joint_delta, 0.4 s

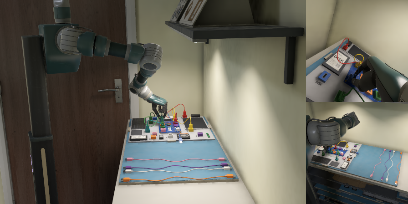R joints 77 18 -121 98 26 -75 127, 532 3 61, 14 4 -99, 94 -31 12, 2, tips 16 35 124, 16 59 125, 7 45 62, -10 43 56, -22 42 51. Torso joints 854. Camera -222 -1780 593, 36 91 -23, 93 -37 -3

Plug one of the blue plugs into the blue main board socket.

R494501500489506513493498t504534483i507466482m500500500r500500500l500500500
